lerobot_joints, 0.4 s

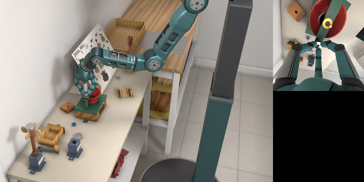R joints -21 22 83 -19 -70 -150, 540 146 170, 0 1 -100, -99 13 0, 14, tips 0 -15 153, 13 8 153, -13 8 152. Torso joints 837. Base. Camera -31 1494 1229, 18 -79 -58, -97 -25 4
{"j1.pos": -21.4, "j2.pos": 21.8, "j3.pos": 82.9, "j4.pos": -19.0, "j5.pos": -69.6, "j6.pos": -149.7, "grip.pos": 9, "thumb_x.pos": 0.0, "thumb_y.pos": -15.2, "thumb_z.pos": 152.6, "index_x.pos": 13.2, "index_y.pos": 7.6, "index_z.pos": 152.6, "middle_x.pos": -13.2, "middle_y.pos": 7.6, "middle_z.pos": 151.6, "t1.pos": 836.8, "forward.pos": 0.0, "left.pos": 0.0, "turn_left.pos": 0.0}

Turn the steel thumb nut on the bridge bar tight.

{"j1.pos": -25.9, "j2.pos": 33.6, "j3.pos": 61.1, "j4.pos": -40.1, "j5.pos": -94.0, "j6.pos": -93.2, "grip.pos": 10, "thumb_x.pos": 0.0, "thumb_y.pos": -15.0, "thumb_z.pos": 152.6, "index_x.pos": 13.5, "index_y.pos": 7.8, "index_z.pos": 152.2, "middle_x.pos": -12.7, "middle_y.pos": 7.9, "middle_z.pos": 152.7, "t1.pos": 836.2, "forward.pos": 0.0, "left.pos": 0.0, "turn_left.pos": 0.0}
